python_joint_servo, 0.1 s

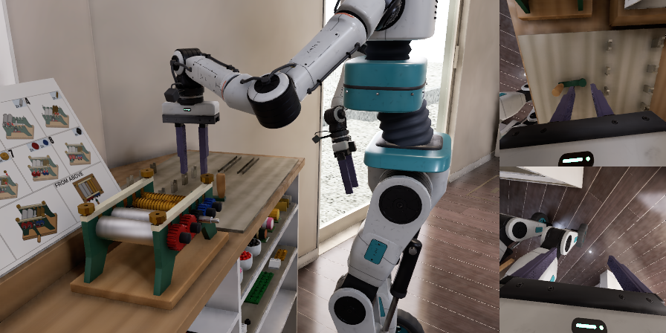R joints 55 57 -124 104 -111 40 -129, 163 -278 616, -30 14 -94, 4 -99 -16, 128. L joints 34 47 -34 100 56 -103 132, 448 321 833, 0 0 -100, 98 18 0, 40. Torso joints 387. Base. Camera -109 1269 1175, 38 -88 -30, -92 -39 -2
right.servo_j([0.957, 0.999, -2.168, 1.818, -1.946, 0.695, -2.245])
right.gripper.move(0.128)
left.servo_j([0.585, 0.815, -0.588, 1.748, 0.981, -1.791, 2.297])
left.gripper.move(0.040)
torso.move(0.387)
base.move(0.000, 0.000, 0.000)

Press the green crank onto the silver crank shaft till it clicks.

left.servo_j([0.540, 0.794, -0.611, 1.701, 0.934, -1.714, 2.270])
